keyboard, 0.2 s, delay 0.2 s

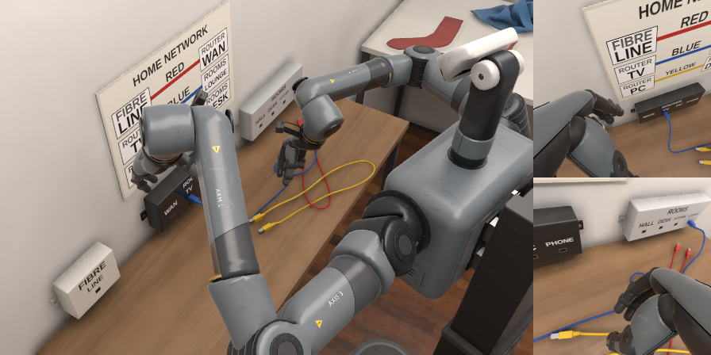R 49 973 976, -24 90 -36, -13 33 93, 26, tips 17 26 124, 25 68 125, 6 68 125, -13 41 67. L -158 730 729, 37 91 20, 86 -26 -44, 96, tips 17 13 122, 29 -106 123, 6 -107 125, -18 -107 121. Base. Camera 1077, 0 71 71, 100 0 0

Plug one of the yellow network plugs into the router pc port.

R> a10 f7 s17 i4 q7 j1
